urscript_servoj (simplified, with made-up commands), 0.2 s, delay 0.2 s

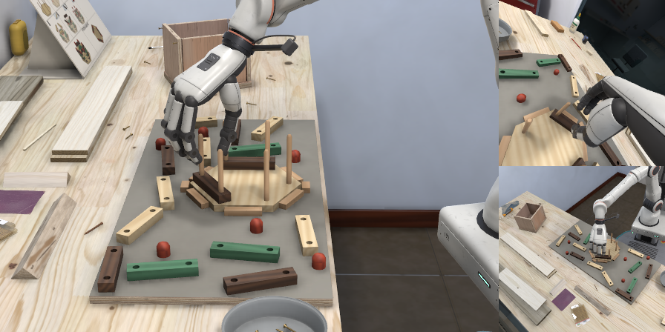R joints 29 13 100 24 56 -87, 626 -180 114, 1 1 -100, 93 36 1, 39, tips 21 37 176, 29 97 178, 6 97 178, -18 98 173, -39 101 155. Torso joints 326. Base. Camera 829 1246 736, -18 -89 -42, -98 20 -1
servoj([0.5101, 0.2317, 1.7468, 0.4271, 0.9782, -1.5268])
rq_move(182)
set_thumb([0.021, 0.037, 0.176])
set_index([0.029, 0.097, 0.178])
set_middle([0.006, 0.097, 0.178])
set_ring([-0.018, 0.098, 0.173])
set_little([-0.039, 0.101, 0.155])
set_torso([0.326])
set_base([0.000, 0.000, 0.0000])

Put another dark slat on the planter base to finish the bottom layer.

servoj([0.5596, 0.3027, 1.5824, 0.3362, 1.0262, -1.3940])
rq_move(181)
